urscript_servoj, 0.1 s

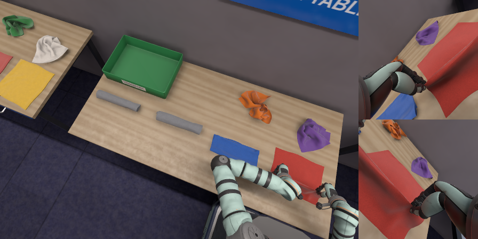R joints 16 12 -23 133 44 -130 75, 400 -136 73, 0 0 -100, 100 1 0, 0, tips 11 28 104, 17 38 104, 4 40 105. L joints 58 41 -67 128 66 -121 129, 407 74 73, 0 0 -100, -100 0 0, 0, tips 13 -35 104, 21 -42 105, 4 -34 103. Torso joints 244. Base. Camera 128 501 1122, 32 13 -94, 38 -92 0
servoj([0.2811, 0.2118, -0.3934, 2.3268, 0.7668, -2.2721, 1.3161]) # right
rq_move(255) # right
set_thumb([0.011, 0.028, 0.104]) # right
set_index([0.017, 0.038, 0.104]) # right
set_middle([0.004, 0.040, 0.105]) # right
servoj([1.0044, 0.7110, -1.1640, 2.2384, 1.1588, -2.1169, 2.2598]) # left
rq_move(255) # left
set_thumb([0.013, -0.035, 0.104]) # left
set_index([0.021, -0.042, 0.105]) # left
set_middle([0.004, -0.034, 0.103]) # left
set_torso([0.244])
set_base([0.000, 0.000, 0.0000])

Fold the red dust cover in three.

servoj([0.3407, 0.2262, -0.3776, 2.3064, 0.8352, -2.3213, 1.3644]) # right
set_thumb([0.015, 0.045, 0.098]) # right
set_index([0.016, 0.028, 0.100]) # right
set_middle([0.004, 0.035, 0.102]) # right
servoj([1.0456, 0.7159, -1.1484, 2.2120, 1.1934, -2.0972, 2.2385]) # left
rq_move(253) # left
set_thumb([0.015, -0.052, 0.097]) # left
set_index([0.016, -0.029, 0.100]) # left
set_middle([0.004, -0.032, 0.102]) # left
